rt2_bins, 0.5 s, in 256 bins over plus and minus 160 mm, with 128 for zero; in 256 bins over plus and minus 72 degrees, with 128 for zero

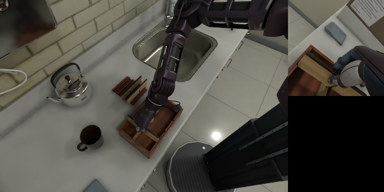R 453 -118 108, 3 0 -100, 76 65 2, 1, tips 12 32 105, 20 45 106, 5 46 106, -9 35 49, -18 34 44. Base. Camera 501 129 727, -9 -54 -84, -99 13 2

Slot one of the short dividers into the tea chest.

0 128 129 121 128 128 128 255 128 128 128 128 128 128 128 128 128 128 128 128 128 128 128 128 128 128
